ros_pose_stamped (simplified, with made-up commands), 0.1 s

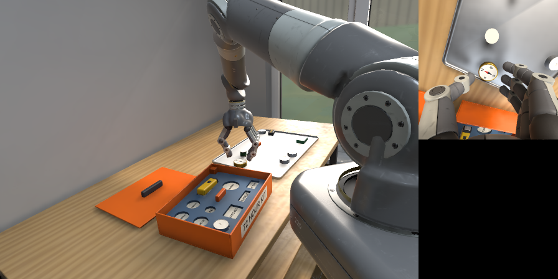R 68 -689 60, 0 0 -100, -92 39 0, 57, tips 0 -41 176, 30 39 178, 0 39 178, -30 39 178. Base. Camera 315 243 484, -13 -93 -35, -98 18 -9
pose: {position: {x: 0.0676, y: -0.6886, z: 0.0600}, orientation: {x: -0.552, y: 0.834, z: 0.001, w: 0.000}}
gripper: {position: 0.0565}
thumb: {thumb_x: 0.0000, thumb_y: -0.0412, thumb_z: 0.1759}
index: {index_x: 0.0303, index_y: 0.0389, index_z: 0.1782}
middle: {middle_x: 0.0000, middle_y: 0.0387, middle_z: 0.1784}
ring: {ring_x: -0.0303, ring_y: 0.0388, ring_z: 0.1783}
base: {forward: 0.0000, left: 0.0000, turn_left: 0.000}

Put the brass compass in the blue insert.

pose: {position: {x: 0.0680, y: -0.6880, z: 0.0574}, orientation: {x: -0.552, y: 0.834, z: 0.001, w: 0.000}}
gripper: {position: 0.0567}
thumb: {thumb_x: 0.0000, thumb_y: -0.0413, thumb_z: 0.1758}
index: {index_x: 0.0303, index_y: 0.0392, index_z: 0.1781}
middle: {middle_x: 0.0000, middle_y: 0.0388, middle_z: 0.1784}
ring: {ring_x: -0.0303, ring_y: 0.0383, ring_z: 0.1784}
base: {forward: 0.0001, left: 0.0000, turn_left: 0.000}
